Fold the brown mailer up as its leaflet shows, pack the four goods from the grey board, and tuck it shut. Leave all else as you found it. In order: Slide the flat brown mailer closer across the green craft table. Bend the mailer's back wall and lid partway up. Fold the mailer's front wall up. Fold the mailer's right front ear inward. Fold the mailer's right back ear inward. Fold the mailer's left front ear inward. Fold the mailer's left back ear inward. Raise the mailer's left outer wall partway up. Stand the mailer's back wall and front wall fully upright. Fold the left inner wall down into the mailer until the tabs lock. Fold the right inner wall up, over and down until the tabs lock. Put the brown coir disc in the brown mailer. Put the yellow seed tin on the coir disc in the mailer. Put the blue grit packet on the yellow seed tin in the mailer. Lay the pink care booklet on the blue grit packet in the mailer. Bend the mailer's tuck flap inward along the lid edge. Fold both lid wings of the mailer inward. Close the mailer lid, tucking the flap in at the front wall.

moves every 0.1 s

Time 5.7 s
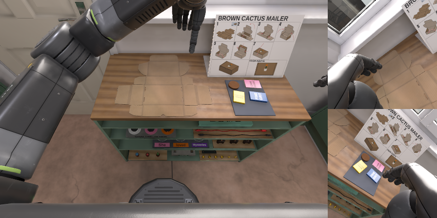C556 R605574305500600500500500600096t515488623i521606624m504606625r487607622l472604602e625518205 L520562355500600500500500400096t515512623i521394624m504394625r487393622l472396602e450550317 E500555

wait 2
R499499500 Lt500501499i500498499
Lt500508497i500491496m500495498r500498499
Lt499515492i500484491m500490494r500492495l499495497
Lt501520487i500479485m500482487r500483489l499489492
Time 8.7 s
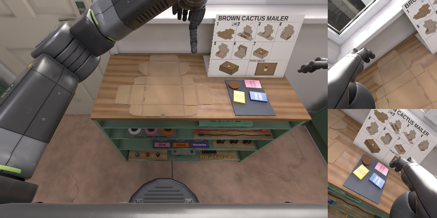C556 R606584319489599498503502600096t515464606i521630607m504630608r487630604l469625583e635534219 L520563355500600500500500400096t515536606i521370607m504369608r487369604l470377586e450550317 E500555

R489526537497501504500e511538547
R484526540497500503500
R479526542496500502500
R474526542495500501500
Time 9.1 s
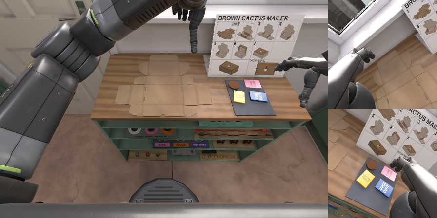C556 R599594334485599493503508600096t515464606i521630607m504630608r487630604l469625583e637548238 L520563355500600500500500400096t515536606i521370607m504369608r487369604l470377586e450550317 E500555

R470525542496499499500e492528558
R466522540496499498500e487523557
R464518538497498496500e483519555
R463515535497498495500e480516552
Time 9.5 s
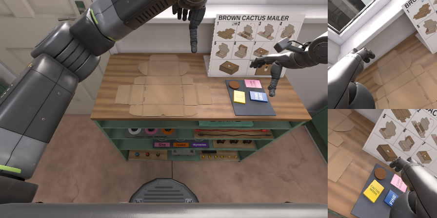C556 R587603349488598487501514599096t515464606i521630607m504630608r487630604l469625583e633558261 L520563355500600500500500400096t515536606i521370607m504369608r487369604l470377586e450550317 E500555

R463512531498498495500e478510548
R464509528499499494500e477507544
R467506524499499494500e477506538
R471504519500499494500e479505531
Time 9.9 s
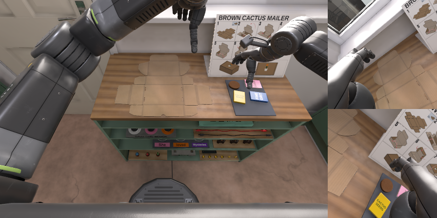C556 R575607360495599484501516599096t515464606i521630607m504630608r487630604l469625583e624562278 L520562355500600500500500400096t515536606i521370607m504369608r487369604l470377586e450549317 E500555

R475502515500499496500e482502525
R481501511501499496500
R488500507
R493499503
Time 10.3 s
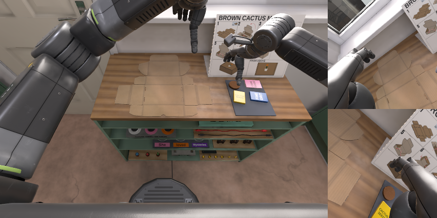C556 R568607364500599484500516599096t515464606i521630607m504630608r487630604l469625583e619562286 L520563355500600500500500400096t515536606i521370607m504369608r487369604l470377586e451549316 E500555

hold
hold
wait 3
R499497498
hold
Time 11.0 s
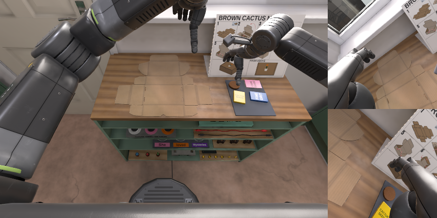C556 R568607364500599485500516599096t515464606i521630607m504630608r487630604l469625583e618562286 L520563355500600500500500400096t515536606i521370607m504369608r487369604l470377586e451549317 E500555

R498497498
hold
hold
R499499499
R497502500t500505505i500494505m500495505r500495505l502496505 L490507502t500495505i500506505m500506505r500506505l502506506e490499501
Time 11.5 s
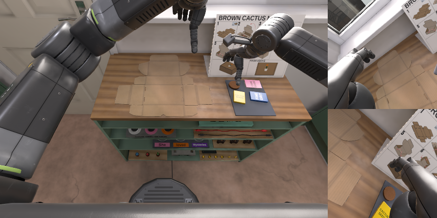C556 R568607364500599485500515599096t515464606i521630607m504630608r487630604l469625583e618562286 L520563355500600500500500400096t515536606i521370607m504369608r487369604l470377586e451549317 E500555

R494509503t500511509i500489509m500489509r500489509l503491510 L476523509499500500500t500489509i500512509m500511509r500512509l502511511e470499501
R490514506t500511509i500488510m500488510r500488510 L462537515498500500500t500489509i500513510m500512510r500512510l501512511e454499500
R488516508t500509507i500488509m500488509r500488509l501491509 L456543517497500500500t500491507i500512509m500512509r500512509l500511508e450504497
R488516508t500506504i500487508m500488508r500488508l500490508 L456543516497500499500t500494504i500511508m500513508r500511508l500510507e457514495
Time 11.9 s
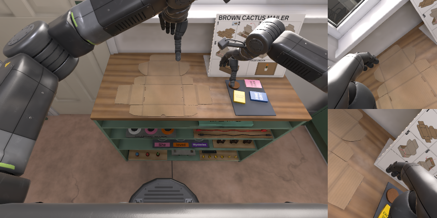C556 R565612366500599484500516599096t515475616i521617618m504618619r487618615l472615594e616564289 L509574360499600498500498400096t515525616i521384618m504382619r487382615l472391599e436549316 E500555

R490516508t500504502i500492504m500489506r500489506l500489508 L458543516497500499500t500495502i500512507m500513506r500513506l501511506e463522493
R491516507t500504502i500493504m500494503r500494503l500495503 L459543516498500500500t500496502i500515505m500513504r500513504l501508504e465525491
R490516506t500505503m500496502r500497501l500497503 L458543516498500500500t500494503i500514502m500512501r500513501l500505503e468529489
R489516507t500508504r500499501 L457543516498500500500t500492504m500511500r500511500l500501501e471529488
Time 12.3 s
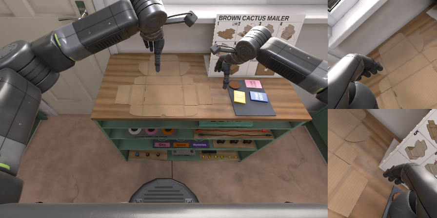C556 R562618369499599484500516599096t515481620i521607624m504607625r487608621l472606601e613567291 L493591366500600494500494400096t515518620i521402625m504399625r487399622l472402606e422559313 E500555

R489516507t500506502i500494502m500496501 L457542517497500500500t500492504i500509500m500512500r500512500
R489516507t500501500i500499500m500500499 L457542517497500500500t500489503m500512500r500512500l500504502
R490516507t500504501m500499500 L458542517498500500500t500490502i500507500m500505500r500505500l500509503
R490516507t500501501i500503499m500502500 L458542516498500500500t500491501i500505500m500505500r500504500l500510503
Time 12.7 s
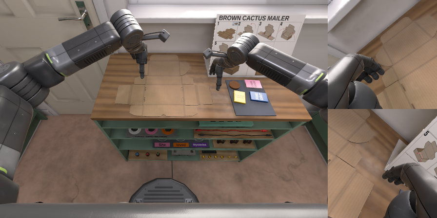C556 R558625373500599484500516599096t515487622i521604624m504605625r487607622l472605602e609570294 L477608373500599490500490401078t515505624i521411625m504413625r488413621l472407608e413568308 E500555

R490516507 L459542516498500500500t500490500i500505500l500503501
R490516508 L458543516498500500500t500488500l500502500
R490516507 L458543516498500500500t500497500i500503500r500501500
R490516507 L457543517498500500500t501484500i500510500m500505500e492511491
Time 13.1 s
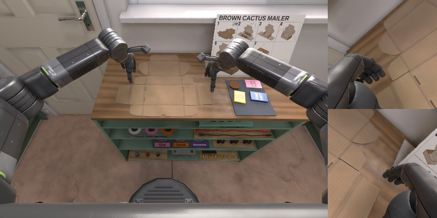C556 R555632376500599484500516599096t515488623i521606624m504606626r487607622l472605602e604574297 L462625379500599487500487401063t515494625i521416625m504415625r488414622l472413609e407574303 E500555

R490516507 L458542517498500500500t500497500i501500500m500501500
R492513506 L467533513t500489500i500503500m500502500
L482519506499500500500t499504500i500495500m500497500
Lm500498500
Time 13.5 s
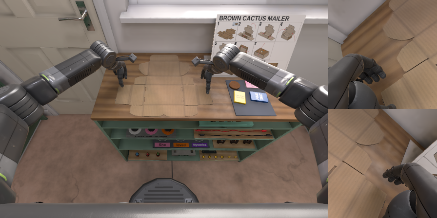C556 R552637378500599484500516599096t515488623i521606624m504606626r487607622l472605602e600576299 L449638384500599484499484401052t515486625i521419625m504417625r488415622l472413609e407578301 E500555

hold
hold
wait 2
L500498499
R500499500
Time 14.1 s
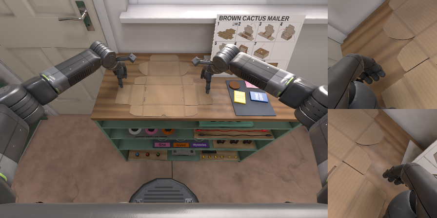C556 R552637378500599485500515599096t515488623i521606624m504606626r487607622l472605602e600576299 L449638385500599484499484401059t515491625i521416625m504416625r488415622l472413609e407578301 E500555

hold
hold
hold
R500510498 L500510498
R501520497 L500520497
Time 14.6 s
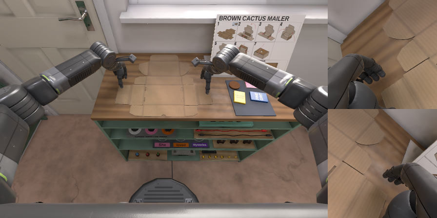C556 R552639378500599485500515599096t515488623i521606624m504606626r487607622l472605602e600577299 L449640385500599484499484401059t515491625i521416625m504416625r488415622l472413609e407578301 E500555

R501524497 L501524497
R501517499e496504501 L501517498501500500500
R500512499 L500513499
R500510498 L499510498
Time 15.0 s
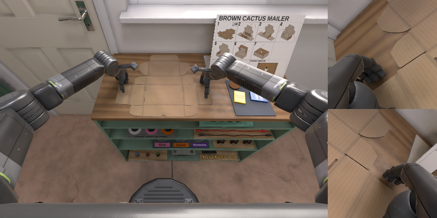C556 R552647378500599485500515599096t515488623i521606624m504606625r487607622l472605602e599579298 L449647384500599485500485401059t515491625i521416625m504416625r488415622l472413609e408582300 E500555

R499506498 L500506499
Li500499500
Li500499500
hold
Li500498500
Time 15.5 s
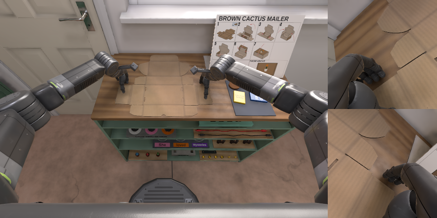C556 R552647379500599486501514599096t515488623i521606624m504606625r487607622l472605602e599580299 L449648385500599486500486401059t515491625i521417625m504416625r488415622l472413609e409582301 E500555

R500502495 L500502495
R500500490 L500500489m500499500
R500499482m501500500 L500500482i501498500
R500499475 L500500475
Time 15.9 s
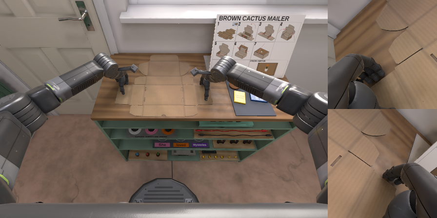C556 R552647374500599486500514599096t515488623i521606624m504608625r487607622l472605602e601580297 L450647381500599486500486401061t515491625i521413625m504415625r488415622l472413609e406582299 E500555

R500500470m501497501 L499500470
R500500469 L499500468i500502501e480499487
R500500469m500497501 L499500468i500502501
R500500470 L500500469i500503501
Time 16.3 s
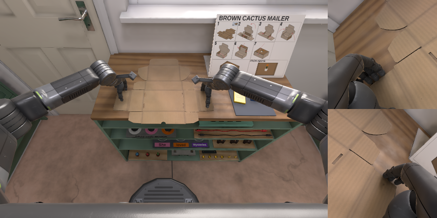C556 R552646363500599486500514599096t515488623i521606624m505608625r487607622l472605602e607580292 L449647370500599486500486401061t515491625i521413626m504415625r488415622l472413609e398582294 E500555

R500500470 L500501470
R500500470m499497500 L499501470i500504500
R500500469e512497489 L499501469
R500500470m500497500 L500501469
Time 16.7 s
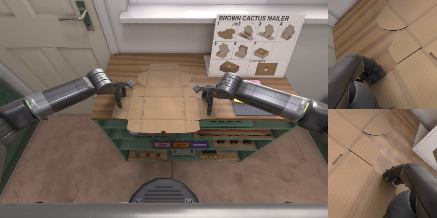C556 R552647353500599485500515599096t515488623i521606624m504606625r487607622l472605602e612581287 L449647359500599486500486401060t515491625i522416626m504415625r488415622l472413609e392583288 E500555

R500500476 L500501474
R500500486499500500500m500498501 Li499502499
R499489495m500499501 L499492498498499499500
R497471499 L499477509497498496500
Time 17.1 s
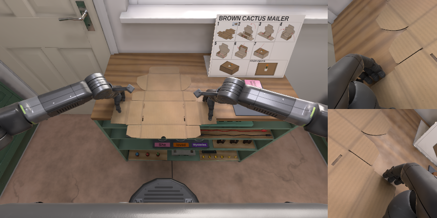C556 R552645348500599485501515599096t515488623i521606624m504605626r487607622l472605602e615580284 L449646355501599484500484401059t515491625i521418625m504415625r488415622l472413609e390583286 E500555

R486464499500500500500 L498469514497496492500
R469476493502500500500m500501499 L498474511495493487500i500498500
R453492488503500500500m500502499 L497484507494490484500e495493498
R446501487504500500500 L497488508493489482500
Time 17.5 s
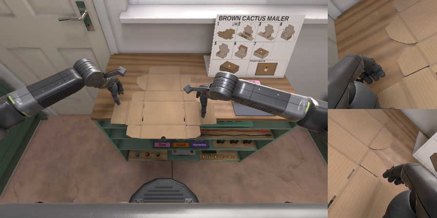C556 R539637345500599487501513599096t515488623i521606624m504606625r487607622l472605602e611579288 L449637359519596479507477403060t515491625i521416625m504415625r488415622l472413609e388580286 E500555

R446505487505500499500m500501500e466516522 L497490509493489482500
R448506488505500499500e464516520 L498492509493489482500
R448506487505500500500e461517519 L498492510494489482500
R447505487505500500500e458518516 L499493510494489482500
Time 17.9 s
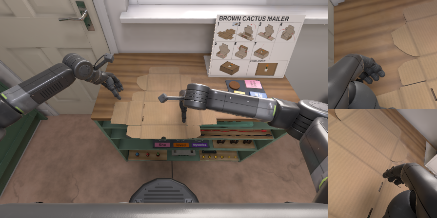C556 R519639341500600494501506600096t515488623i521606624m504606625r487607622l472605602e598586296 L450634363545586475514466407060t515491625i521416625m504415625r488415622l472413609e388580285 E500555

R447506487505500500500e456518514 L499496511493490483500
R448506488505500500500e454516512 L500496511493490483500
R459505490504500500500e463512508 L500497512493489483500
R478502494 L501498511494489483500
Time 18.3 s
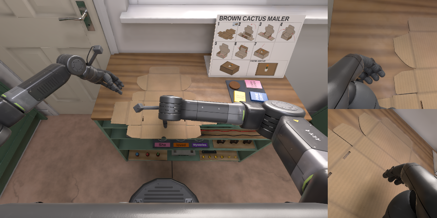C556 R501642337501600499501501600096t515488623i521606624m504606625r487607622l472605602e581592301 L450633367566571475517454413060t515491625i521416625m504415625r488415622l472413609e390582285 E500555

L501499511494489482500
L502499510494489482500
L501499511493489482500
L501499511493489483500
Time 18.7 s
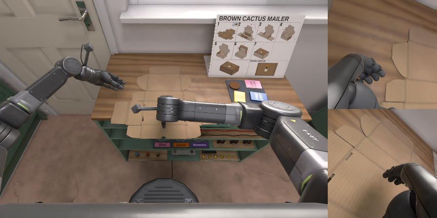C556 R501642337501600500501500600096t515488623i521606624m504606625r487607622l472605602e579592301 L451632372584551481517442420060t515491625i521416625m504415625r488415622l472413609e392586285 E500555

R500499499 L501499511493490483500
L502499510493490483500
L501499510493489482500
L502500510493489482500
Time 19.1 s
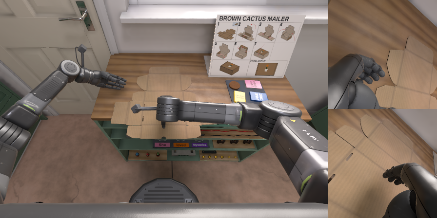C556 R501642337501600500501500600096t515488623i521606624m504606625r487607622l472605602e579592301 L452631377595528490512432428060t515491625i521416625m504415625r488415622l472413609e396590286 E500555

L502499510494489483500
L503499510494489483500
L503499510493489482500
L503499511493489482500
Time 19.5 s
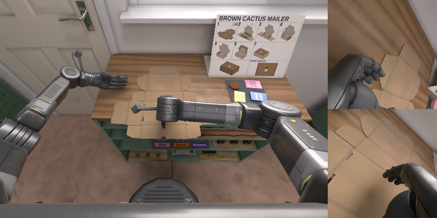C556 R501642337501600500501500600096t515488623i521606624m504606625r487607622l472605602e579592301 L453631381600505502505423436060t515491625i521416625m504415625r488415622l472413609e400595286 E500555

L503499508494491486500
L502499504497495492500
hold
hold
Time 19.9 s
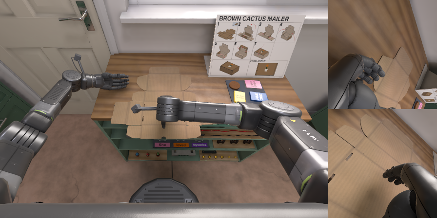C556 R501642337501600500501500600096t515488623i521606624m504606625r487607622l472605602e579592301 L453630383600495508501421439060t515491625i521416625m504415625r488415622l472413609e403598286 E500555

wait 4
R502500499 L501498499
hold
hold
hold
R500506499
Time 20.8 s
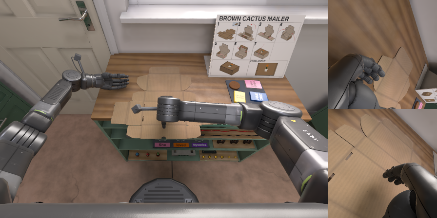C556 R501642337501600500501500600096t515488623i521606624m504606625r487607622l472605602e580593301 L453630383600495508501421439060t515491625i521416625m504415625r488415622l472413609e403598286 E500555

R500514499501500501500
R500517499
R501514499
R501507500
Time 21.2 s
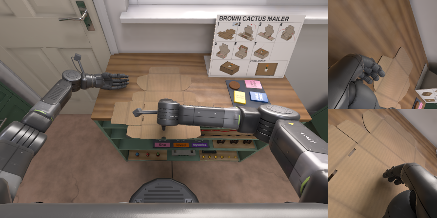C556 R501648337500600500501500600096t515488623i521606624m504606625r487607622l472605602e579595299 L453630383600495508501421439060t515491625i521416625m504415625r488415622l472413609e403598286 E500555

R501503499501500500500
R501501498505500500500
R501501496511500500500
R501500495515500500500
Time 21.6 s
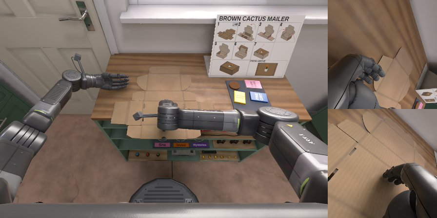C556 R501649337500600507501493600096t515488623i521606624m504606625r487607622l472605602e580596298 L453630383600495508501421439060t515491625i521416625m504415625r488415622l472413609e403598286 E500555

R501500494516500500500t501500500e501506496
R501500495516500500500
R501500495516500500500 L502498499
R500501495516500500500 L506498499
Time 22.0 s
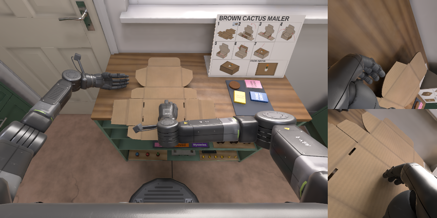C556 R501649336500596527501473596096t515488623i521606624m504606625r487607622l472605602e580599296 L453630383600495508501421439060t515491625i521416625m504415625r488415622l472413609e403598286 E500555

R500501495515500500500 L513499499
R501501497510500500500 L528500499500500501500e504501502
L542499499
L551498499
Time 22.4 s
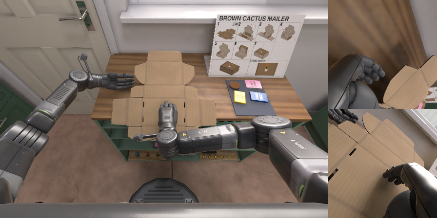C556 R501649336500591541501459591096t515487623i521606624m504606625r487607622l472605602e579601295 L462630384600495508501421439060t515491625i521416625m504415625r488415622l472413609e404598287 E500555

L549499499
R501499501495500500500t500501500 L533499499
R500498502489500500500t500502500
R500497503485500500500e503490508
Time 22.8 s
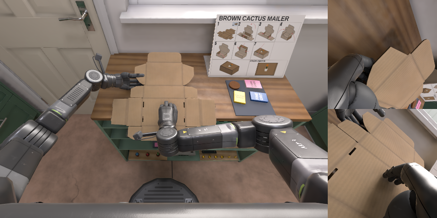C556 R501649336500594534501466594096t516487622i521606624m504607625r487607622l472605602e579601295 L475630384600496508502421439060t515491625i521415625m504415625r488415622l472413609e408600288 E500555

R500498503484500500500t500503500 L500499499
R501498504484500500500t500501500
R501499504484500501500t499499500 Li501502501
R501500504484500501500
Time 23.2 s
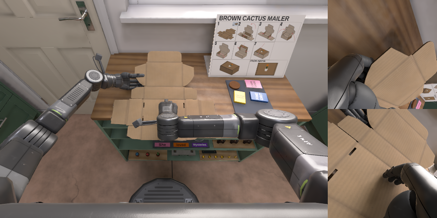C556 R501648337500599515501485599096t515489622i521606624m504606625r487607622l472605602e580597298 L475630383600496508502421439062t515491625i520413625m504415625r488415622l472413609e408600288 E500555

R501501503484500500500 Li501504501
R501502502486499500500e498492506
R501504501488499500500m501500501 Li501505500m500501500
R501505501489500500500
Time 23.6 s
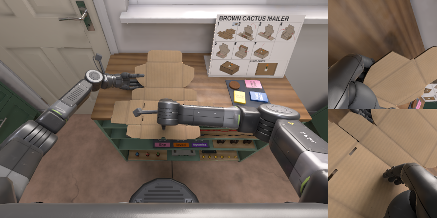C556 R501648338500600499500501600096t515488623i521606624m503606624r487607622l472605602e579594300 L475630383600496508502421439061t515491625i521414626m504415625r488415622l472413609e408600288 E500555

R501505500490500500500 L501497498502500500500m500502500
Rm501500502 L501491493507501501500
R501506498 L500486487514502502500
L500483482518503502500i499504499
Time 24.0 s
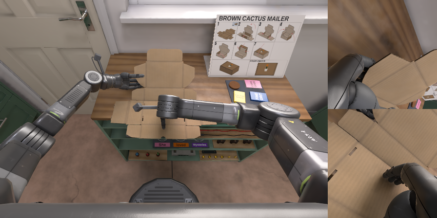C556 R501647338500600493501507600096t515488623i521606624m503606625r487607622l472605602e579593301 L475628381600496507502426433060t515491625i522415626m504415625r488415622l472413609e406601286 E500555

L501484479519504502500
L501485478519504502500
L500487478519504502500
Rm502501501 L500489477519504502500e490509478
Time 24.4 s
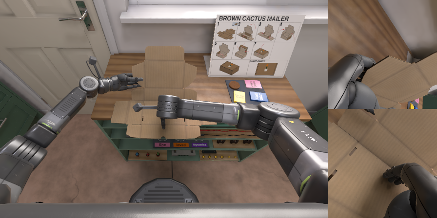C556 R501647338500600493501507600096t515488623i521606624m503606625r487607622l472605602e579594301 L475622373600498501500445416059t515491625i521417625m504415625r488414622l472413609e401605278 E500555

L501491476519504502500m501502500r500501500
L501493475519504503500i500501501
L500494475519503503500
L500496474519503502500i500500501
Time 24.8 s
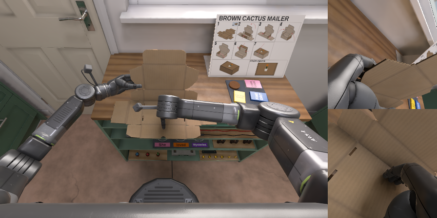C556 R501647338500600493501507600096t515488623i521606624m503606625r487607622l472605602e579593301 L475620364600502497498468405059t515491625i521418626m505416625r487414622l472413609e399609269 E500555

L500498474519504502500i500499500m500501500r500502500
Rm503502501 L501501474518504502500i500498499
L500503474519504503500
L500505474519504502500i500499500m499501500
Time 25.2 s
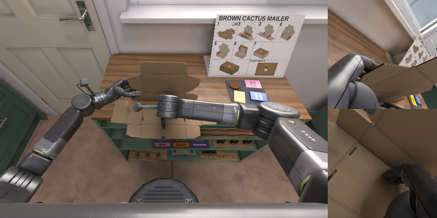C556 R501647338500600493501507600096t515488623i521606624m504606625r487607622l472605602e579594301 L475620354600507493494492400059t515491625i521416625m505416625r487414622l472413609e401615259 E500555

L500506476518504502500m499500500r500503500l501501501
L500505485511503501500
L500502496504501500500m500499500
L501498517494499499500r501503500
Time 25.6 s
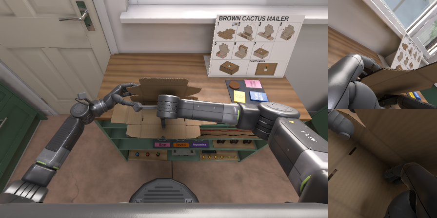C556 R501647339500600493501507600096t515488623i521606624m504607625r487607622l472605602e579594302 L474622348599510491490509401060t515491625i521416625m504416625r487415622l473413610e405619253 E500555

L502495535486497498500
L502498546481495498500
L502504547480495498500e500482540
Rm502500501 L502512545480495499500l499500499
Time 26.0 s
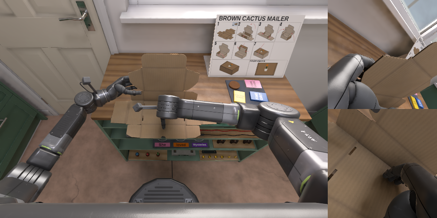C556 R501647338500600493501507600096t515488623i521606624m504607625r487607622l472605602e578594301 L475621362600505494495488401060t515491625i521415625m504415625r488417622l473413610e405614266 E500555

L501517543480494499500r500499500
L502524538480494499500
L499526533481494499500r499498500l500499500
L483521523484496500500
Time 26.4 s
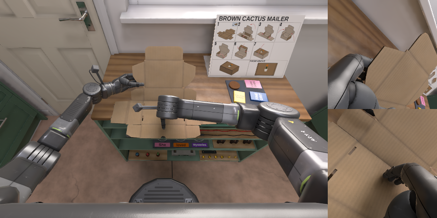C556 R501647339500600493501507600096t515488623i521606624m505607625r487607622l472605602e578594301 L475630377600502500501463407060t515491625i521416625m504415625r488416622l472413609e410610279 E500555

Rm501499501 L464513514488497500500
L448506507491497500500
L447501503493498499500
Rm500498502 L463499501495499499500
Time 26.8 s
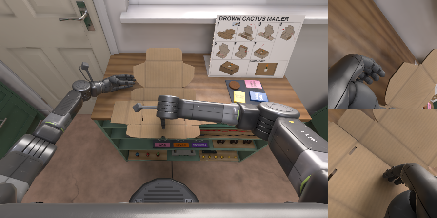C556 R501647338500600493501507600096t515488623i521606624m505608625r487607622l472605602e579594301 L459633381600502503504451413060t515491625i521416625m504415625r487415622l472413609e407606281 E500555

hold
L500499500
hold
hold
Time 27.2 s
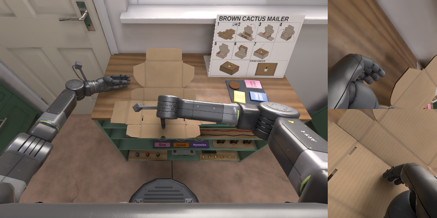C556 R500647339500600493500507600096t515488623i521606624m504608625r487607622l472605602e579594301 L455633381600501503504449414060t515491625i521416625m504415625r487415622l472413609e406605282 E500555

Rm500497501
L501500500
L501501501
Rm500496501
hold
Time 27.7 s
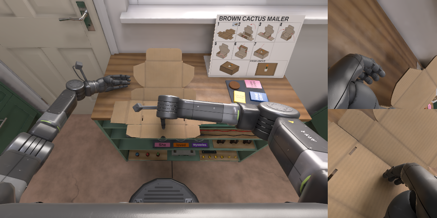C556 R500647339500600493500507600096t515488623i521606624m504607625r487607622l472605602e579594301 L455633382600501503504449414060t515491625i521416625m504415625r487415622l472413609e406605282 E500555

hold
Rm500496502 L501499500
hold
R502502497t500511502i500497501m500494501r500495500l500498501 L499498496502502502500
R503491496t500517502i500491502m500489501r500489500l501494503 L496494488506506504500
R504483495498500500500t500517501i500491501m500487500r500489500l501494504 L493491482510510506500
